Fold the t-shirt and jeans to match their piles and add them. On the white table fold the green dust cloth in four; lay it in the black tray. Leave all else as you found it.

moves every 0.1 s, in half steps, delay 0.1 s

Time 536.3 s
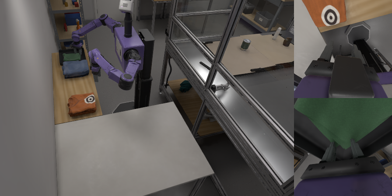C544 R339828740495600501403495524042e414737764 L425770574500600500510500599060e485724516

R506504499502500501497
R506504499
R506504499500500503497
R507504500
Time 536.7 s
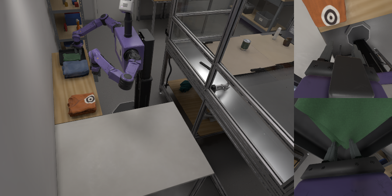C544 R340828740494600501403494524035e414737765 L425770574500600500510500599060e485724516

R507504500500500503496
R507504500
R506504499502500504497
R506504499
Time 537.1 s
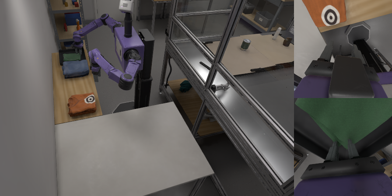C544 R341828740493600501403492524028e416736766 L425770574500600500510500599060e485724516

R506504499
hold
hold
hold
